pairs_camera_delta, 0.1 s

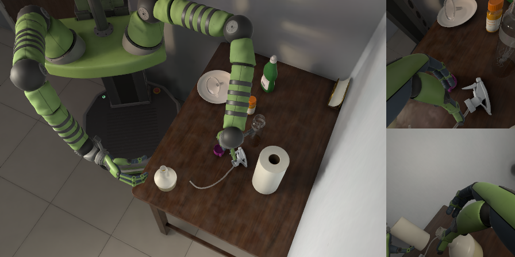R -191 145 1434, 97 -2 24, 15 84 -53, 60, tips 15 3 145, 23 79 144, 6 79 144. L 154 101 1539, 22 64 74, 43 61 -66, 58, tips 15 -4 146, 23 -78 144, 6 -77 144. Camera 1487, -3 -49 -87

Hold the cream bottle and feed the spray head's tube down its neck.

R: position x=+18 y=+24 z=+32 rotation rx=-0.5 ry=-1.7 rz=+2.7 grip=-1 thumb thumb_x=+0 thumb_y=+0 thumb_z=+0 index index_x=+0 index_y=+0 index_z=+1 middle middle_x=+0 middle_y=+0 middle_z=+0 | L: position x=+16 y=-1 z=+4 rotation rx=-0.4 ry=-6.0 rz=-4.1 grip=+1 thumb thumb_x=+0 thumb_y=+0 thumb_z=+0 index index_x=+0 index_y=+0 index_z=+0 middle middle_x=+0 middle_y=+0 middle_z=+0
